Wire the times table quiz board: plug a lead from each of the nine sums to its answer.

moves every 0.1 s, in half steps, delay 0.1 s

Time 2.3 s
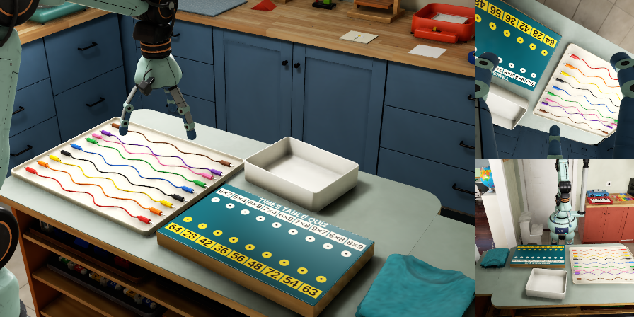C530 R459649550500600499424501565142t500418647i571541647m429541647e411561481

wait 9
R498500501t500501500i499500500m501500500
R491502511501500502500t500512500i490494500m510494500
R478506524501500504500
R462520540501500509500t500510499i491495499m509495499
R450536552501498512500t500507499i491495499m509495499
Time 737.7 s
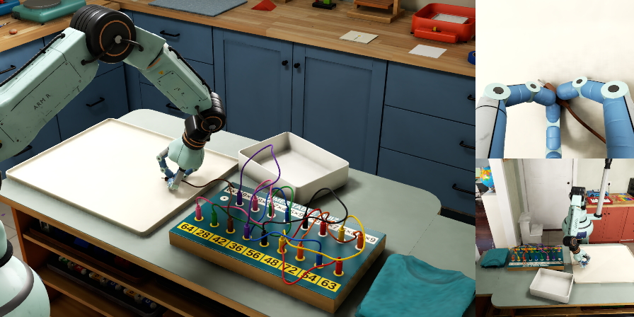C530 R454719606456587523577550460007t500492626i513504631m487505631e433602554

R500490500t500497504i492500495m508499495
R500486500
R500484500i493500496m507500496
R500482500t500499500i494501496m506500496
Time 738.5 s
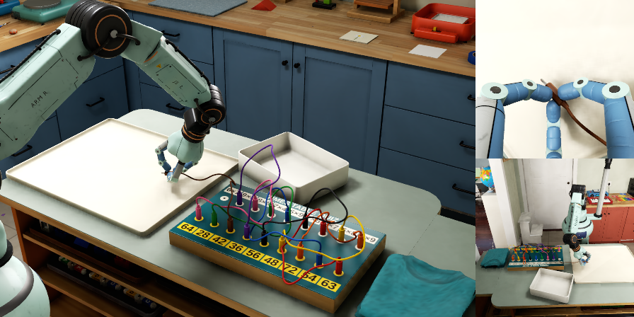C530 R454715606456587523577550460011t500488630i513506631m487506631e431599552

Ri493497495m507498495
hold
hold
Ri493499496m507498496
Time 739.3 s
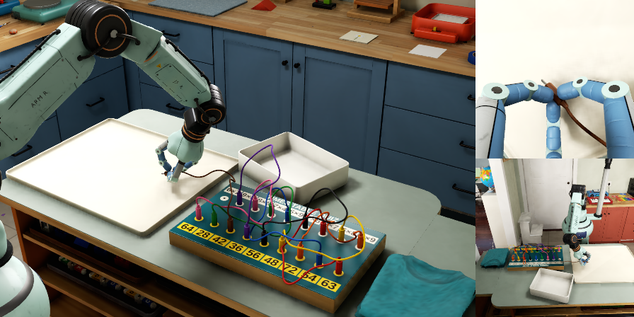C530 R454714606456587523577549460009t500489629i513505631m487505631e431599552

R503464494475508484500m506499496
R506448490463514474500t500501500i493499496m507498496
R514436483452520462500t500502499i492498495m508498495
R521436472447524453500m508497495
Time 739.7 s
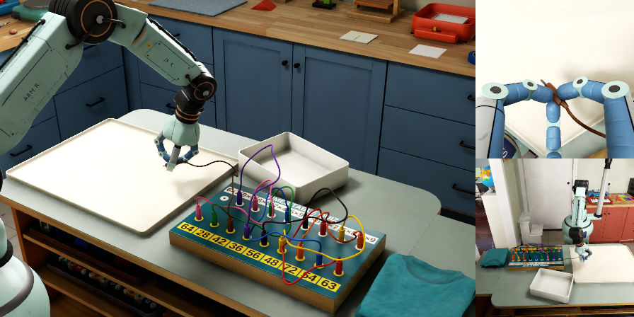C530 R456705604471596506579527445010t500489629i513505631m487505631e425592552

R534446461445526445500
R542464452446528443500m508498495
R552484445449528439500
R556504440453524439500t500500501
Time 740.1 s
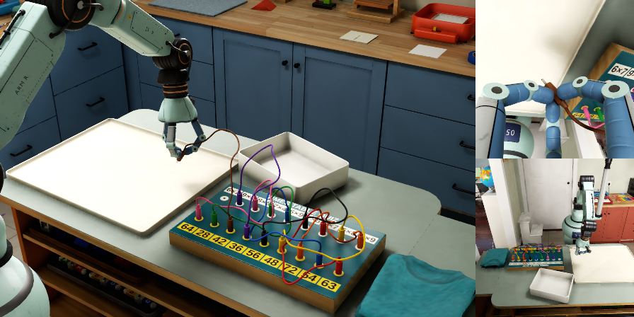C530 R465695594509595470565472430009t500490628i513505631m487505631e415586554

R556518440462518446500m508499496
R558526443472514456500
R558528448482508471500i492499496m507499496
R557524453490504485500t500499500i493499496m507499496
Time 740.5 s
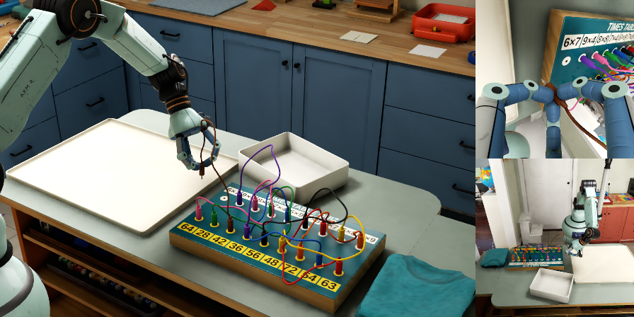C530 R478698581535577446539436434009t500490629i513504631m487505631e416592560

R549518460494502494500t500499501i494500497m506499496
R538514470
R526508481m505499497
R518504488
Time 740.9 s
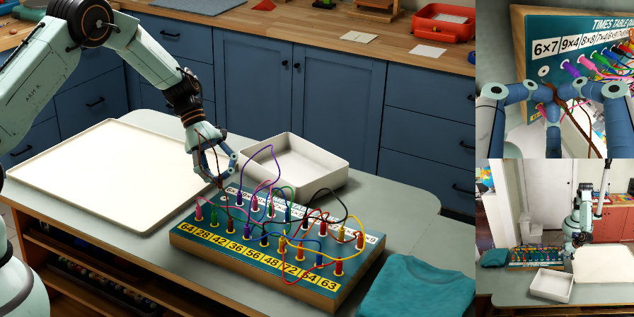C530 R488702573537573443535432436010t500489630i513505631m487505631e421596560

Ri495500497
hold
hold
R500504500
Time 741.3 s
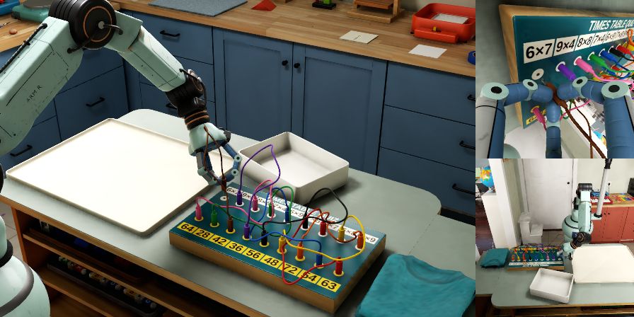C530 R489702572537573443535432436010t500489630i513505631m487505631e423597559

R500508500
R500510500498498501500
R500510500
hold
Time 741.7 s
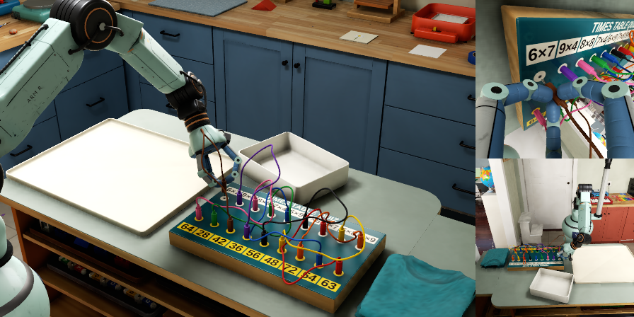C530 R489704572537573443536432437010t500489630i513505631m487505631e423598560

hold
hold
hold
R499502503
R499504503
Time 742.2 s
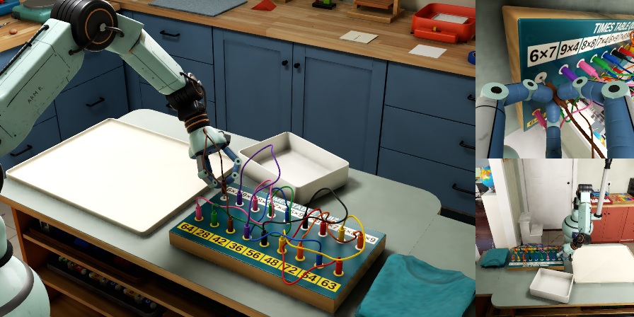C530 R489704572538573443536432437010t500489630i513505631m487505631e423598560

R500506500
hold
R500504500
R498504501
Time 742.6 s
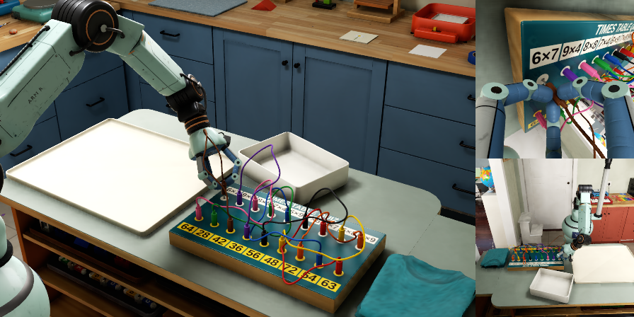C530 R489705573538573443536432437010t500489630i513505631m487505631e423599560

R499504503
Rt500498502i499503502m501502502
hold
Rt500498502i499503502m501502502
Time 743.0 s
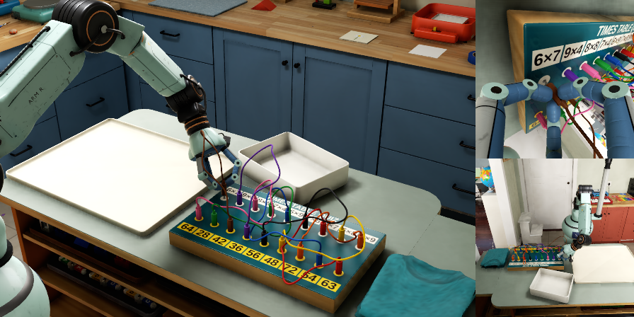C530 R489706573538573443536432437011t500488631i513506632m487507632e423599561

Ri499502501
R500500500m502501500
Ri499500500m502500499
hold
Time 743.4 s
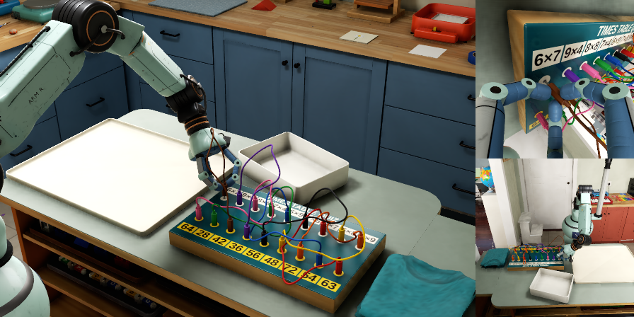C530 R489706573538573443536432437013t500486633i513509634m487508634e423599561

Ri498499499m502499499
hold
Ri498499499m502499499
Rm502498498
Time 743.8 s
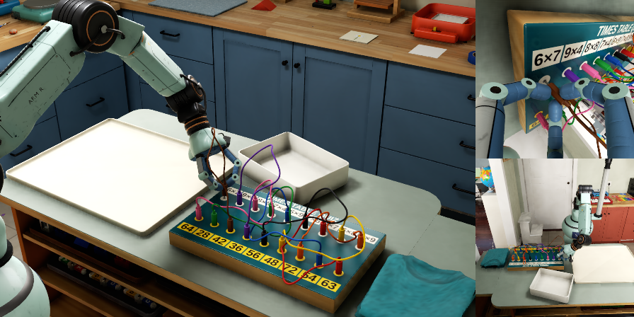C530 R489706573538573443536432437013t500486633i513508634m487508634e423599561

Ri498499499
Ri498499498
hold
hold
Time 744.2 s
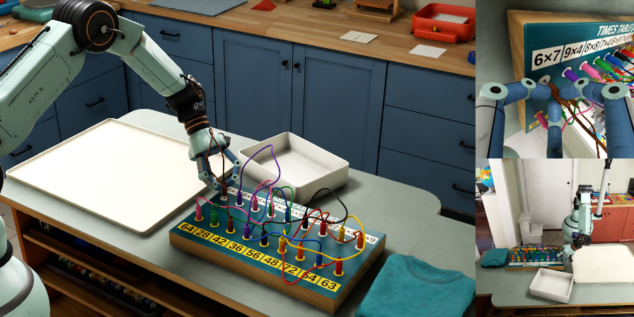C530 R489706573538573443536432437012t500486633i513507633m487507633e423599561

hold
Ri497499499m503499498
R500500500503500501500
R500500500510500506500
R500500500517500511500
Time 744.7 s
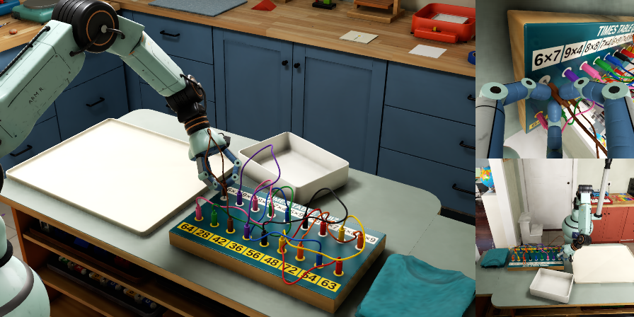C530 R489706573537574443536432436012t500486633i513507633m487507633e423599560

R501500497525500516500
R501500497528500519500
R502498499529500521500
R500498500532500521500i496500498
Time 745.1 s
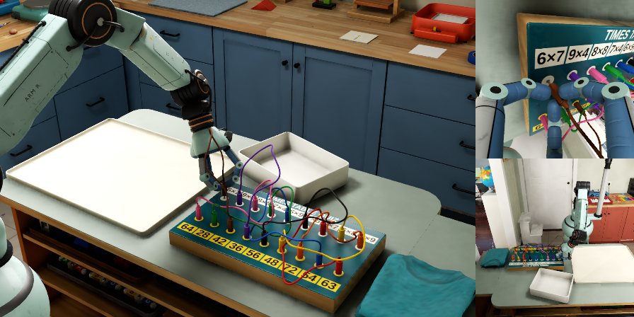C530 R489706573528586457543448426012t500486633i513507633m487507633e424593554

R500500500535500522500
R502498499534500520500m504499498
R504498498532500521500
R502500499529500521500
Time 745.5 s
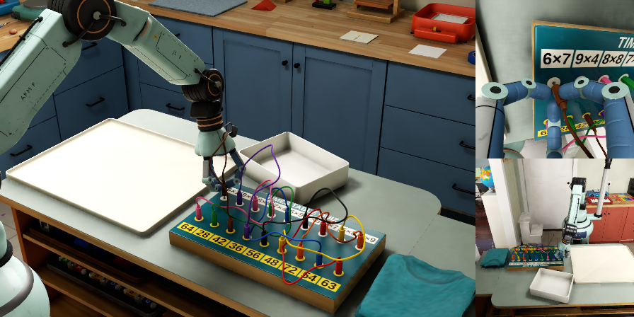C530 R489706574514597479550475417013t500486633i513507633m487507633e426588546

R502500499525500516500
R500502500520500512500m505500498
R500502500513500507500
Ri495499497
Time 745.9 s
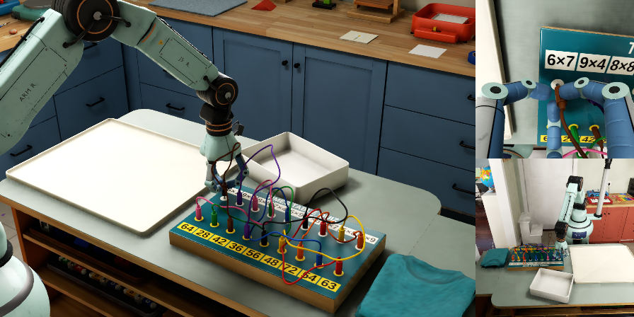C530 R489706574501600498551498414013t500486633i513507633m487507633e429587541

Rm506500497
hold
hold
hold
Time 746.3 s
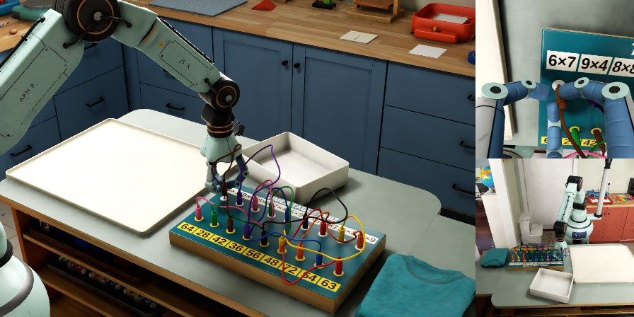C530 R489706574500600500551500414013t500486633i513507633m487507633e429587540

R500502500
R499504498i494499497m507500497
R499506498
hold
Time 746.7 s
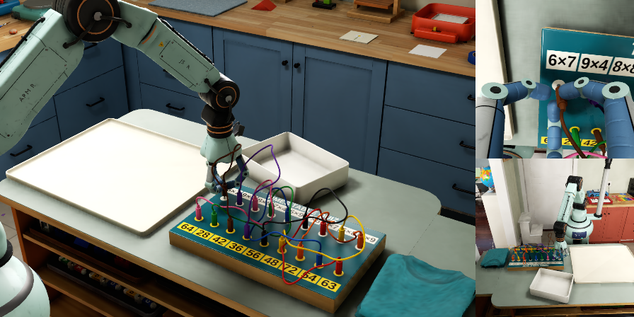C530 R488706574500600500551500414013t500486633i513507633m487507633e429587540

R502504499m507499497
Ri494500497
hold
Ri493501497m507499497
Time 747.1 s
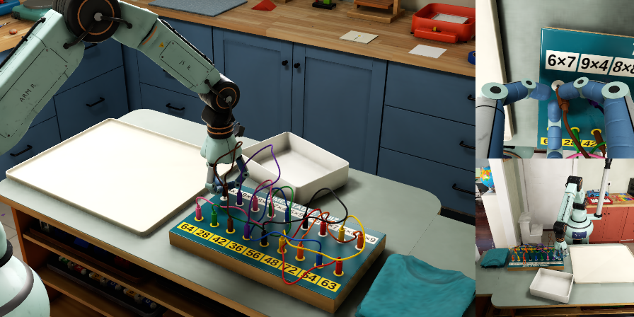C530 R489707574500600500551500414012t500486633i513506632m487507633e430587540

hold
hold
R500504500
R498504501
R496504502
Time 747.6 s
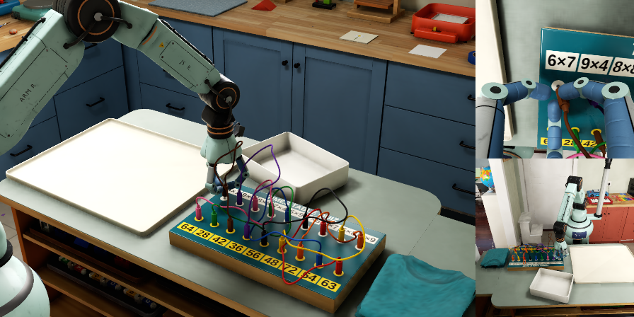C530 R489707574500600500551500414012t500486633i513507632m487507633e430587540

R496502502i496501499
R496500502i498501500
Ri501500501m499500501
Ri504500502m496501502
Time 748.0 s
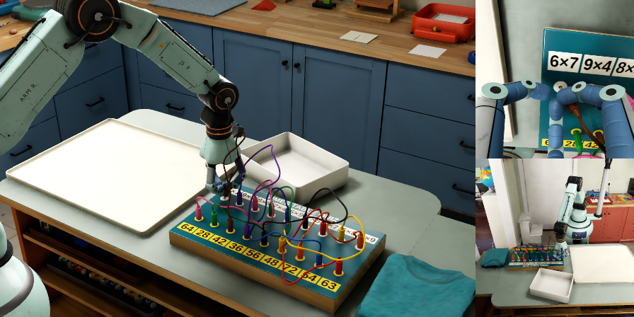C530 R488707574500600500551500414006t500486633i507508631m493506630e429587541

Rm495501502
Ri504500501
Rm498500501
hold
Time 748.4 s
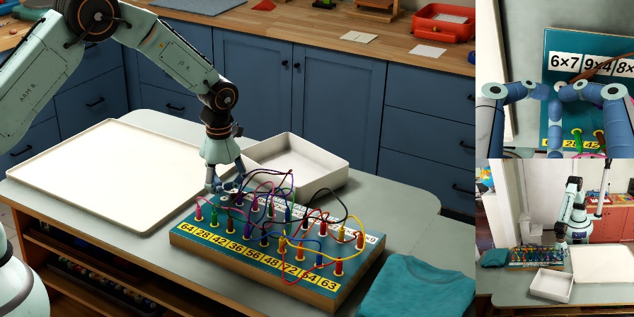C530 R488707574500600500551500414011t500486633i511507632m489507632e429587541

hold
hold
hold
R496496502t500494500i505503500m495503500
R494492506
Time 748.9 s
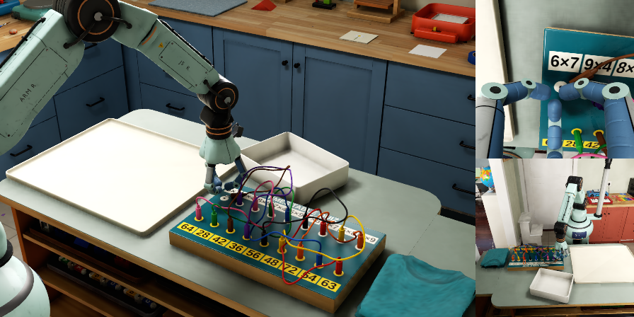C530 R488707574500600500551500414012t500486633i512507632m488507633e429587541

R488486511500496500500
R484478516498492501500
R479472520499486503500
R477470524499478503500
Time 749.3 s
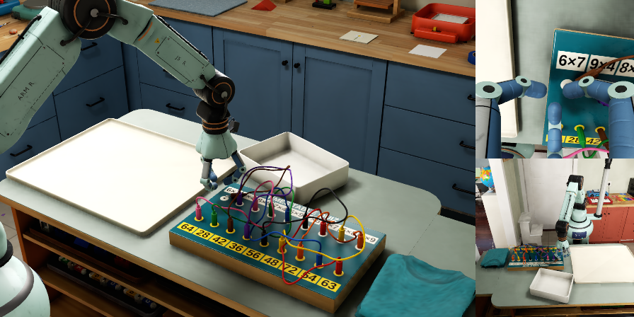C530 R485704576500600500554500416023t500480633i517510632m483510633e427585541

R478472523498468505500
R484476520500460509500
R493484513500454513500
R501492506501450518500
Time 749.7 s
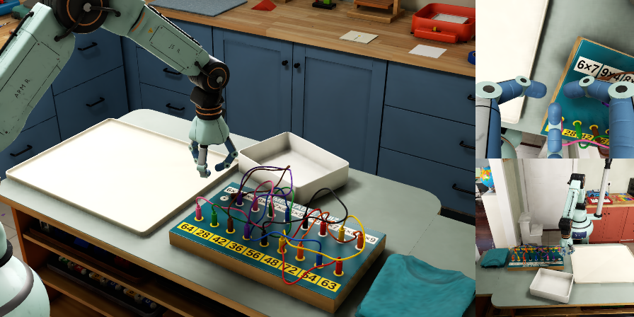C530 R481698581496600499572502430023t500480633i517510632m483510633e424583542

R505496504502446520500
R506498503504444520500
R505498502505444522500
R507498501507446521500
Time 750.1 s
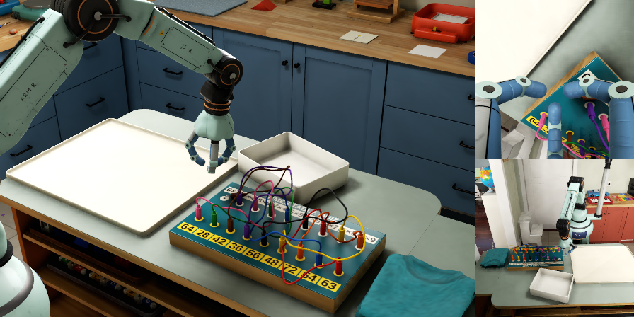C530 R481696582483598496592515464023t500480633i517510632m483510633e429588543

R507500501510446522500
R509502500510448522500
R514504497508452523500
R520508491504456525500
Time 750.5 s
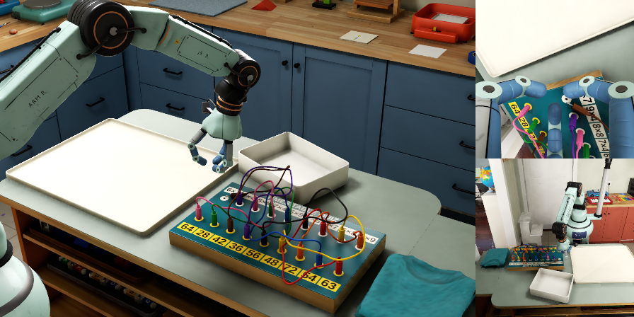C530 R482696582469595492595531505023t500480633i517510632m483510633e435597545

R521512489501464522500
R521514489499472519500
R518512490498482513500
R512508493498490508500
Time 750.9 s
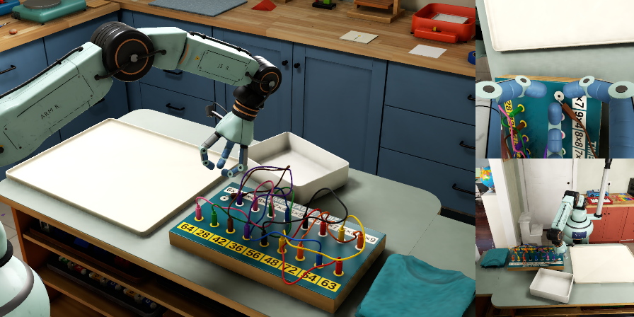C530 R486698580457588483583547531023t500480633i517510632m483510633e443611547

R506504494
R501502497500498500500
R500500500
R501500502500500500500
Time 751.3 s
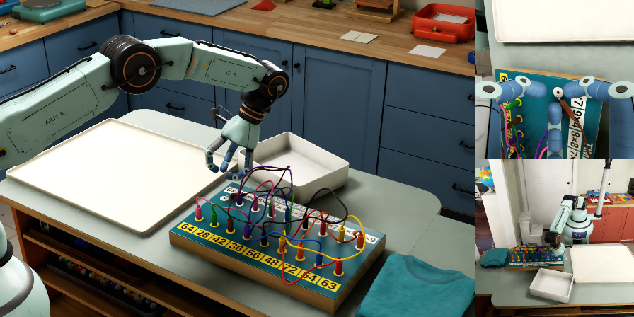C530 R487699578454587480580550534023t500480633i517510632m483510633e445616548

hold
hold
R504504495500498500500t500498500i502501500m498501500
R513508491500494500500
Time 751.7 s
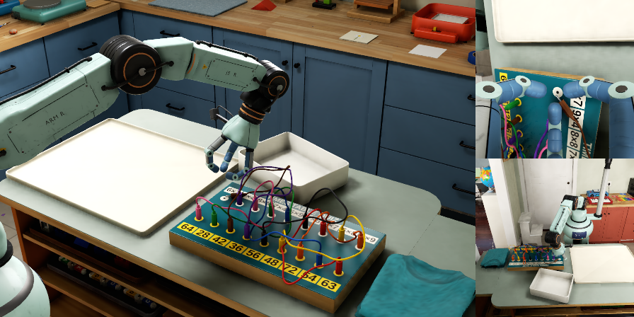C530 R488699578454587480580550534023t500480633i517510632m483510633e445616548

R523514488500488500500
R527520483500486500500
R527522483500486500500
R525520484500488500500
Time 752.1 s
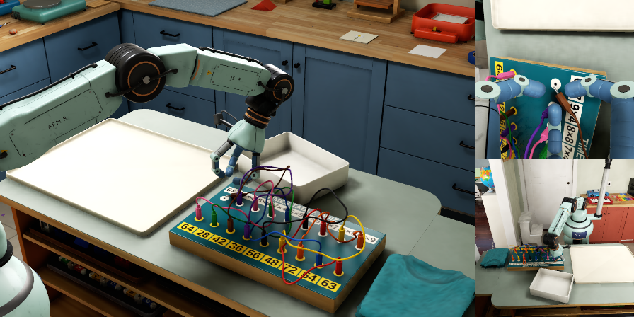C530 R493703575456587476576550541027t500478632i519511632m481511633e448624547

R517520486
R510522490500498500500
R506522494
R505518497
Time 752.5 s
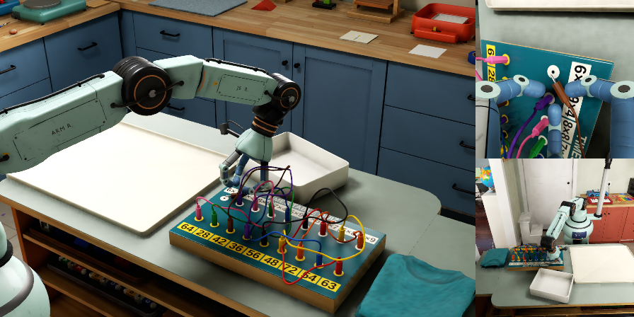C530 R496707572457586474574550544027t500478632i519511632m481511633e450628547

R503516496
R502510499
R499504503
R497500506
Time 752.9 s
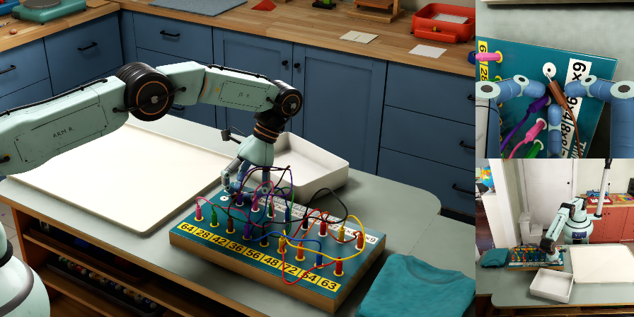C530 R497710572457586474574550544027t500478632i519511632m481511633e451631547

R493500508
R492500511
R492500511
R492500511
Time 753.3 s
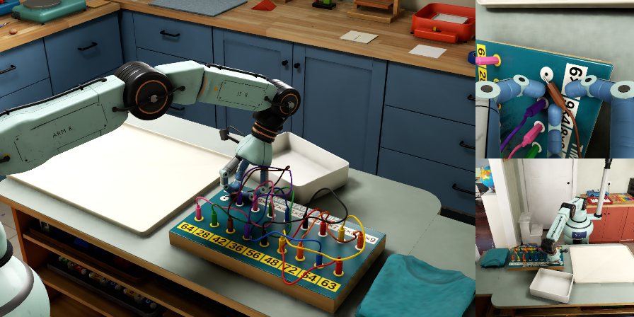C530 R495710573457587474574550544028t500478632i519511632m481511633e450630548

R494500510
hold
R498500501
hold
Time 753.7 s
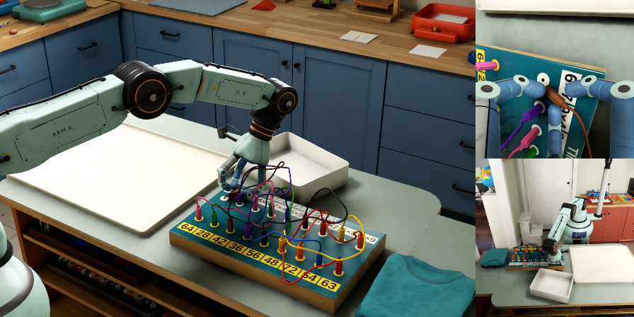C530 R494710575457587474574550544028t500478632i519511632m481511633e449630549

hold
hold
R499500498500496500500t500502499i498499499m502499498
R501498497500490500500t500505498i495497497m506497497
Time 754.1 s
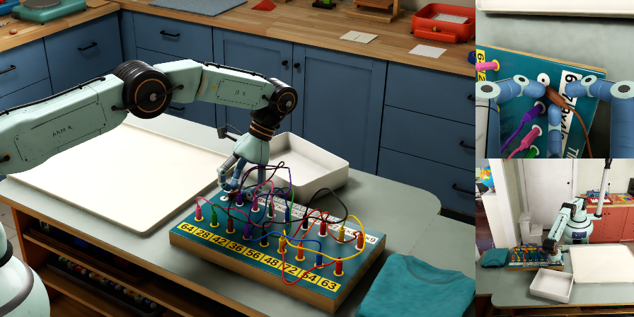C530 R494710575457587474574550544028t500478632i519511632m481511633e449630549

R500496496500488500500t500502499i498499499m502499499
R500498496500490500500t500504499i495497498m505497498
Rt500498502i501501502m498501502
Ri502501502
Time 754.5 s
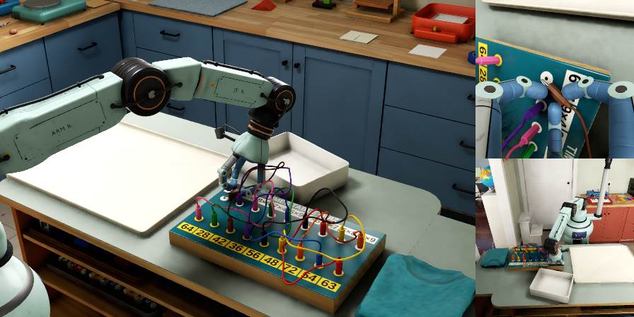C530 R494710574459587471571550550020t500482631i516509631m485509631e449629549

hold
Rt500499500
hold
R501502497500508500500
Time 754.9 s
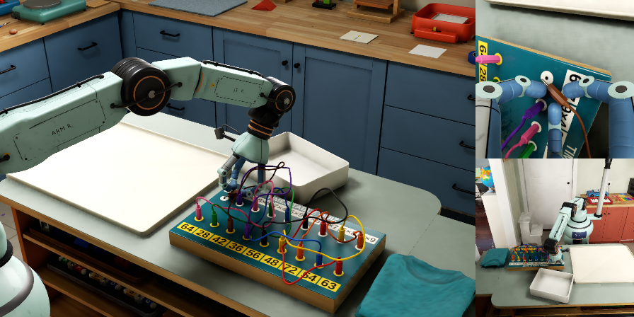C530 R494710574459587471570550550024t500480633i517510632m483510633e449629549

R502504495500516500500
R500506496500512500500
R499508498
R500506500
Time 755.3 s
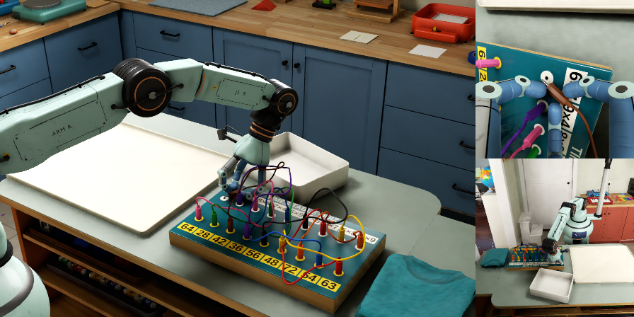C530 R494711574457586474574550545024t500480633i517510632m483510633e449629548

R500500500
hold
hold
hold
